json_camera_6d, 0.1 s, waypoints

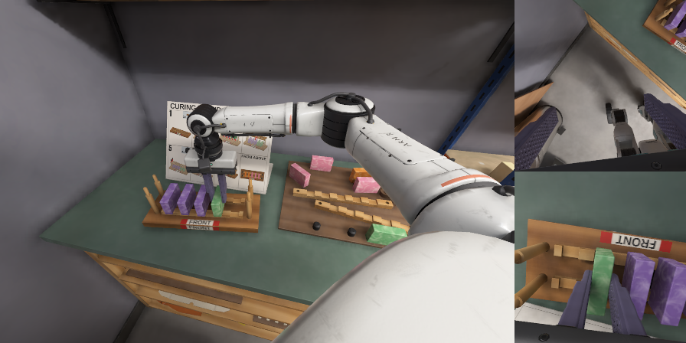R -122 82 612, 0 77 64, -100 -4 5, 24. L -415 21 175, 0 77 64, 81 -38 45, 128. Base. Head -36 40. Camera 533, 0 -77 -64
{"right": {"position": [-0.122, 0.082, 0.612], "rotation": [-0.059, 0.643, -0.764, -0.998, -0.037, 0.046], "gripper": 0.024}, "left": {"position": [-0.415, 0.021, 0.175], "rotation": [-0.587, -0.520, 0.621, 0.810, -0.377, 0.450], "gripper": 0.128}, "base": [0.000, 0.000, 0.000], "head": [-0.627, 0.697]}

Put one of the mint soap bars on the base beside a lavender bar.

{"right": {"position": [-0.121, 0.083, 0.613], "rotation": [-0.059, 0.640, -0.766, -0.998, -0.037, 0.046], "gripper": 0.039}, "left": {"position": [-0.416, 0.022, 0.176], "rotation": [-0.587, -0.520, 0.621, 0.810, -0.377, 0.450], "gripper": 0.128}, "base": [0.000, 0.000, 0.000], "head": [-0.622, 0.694]}
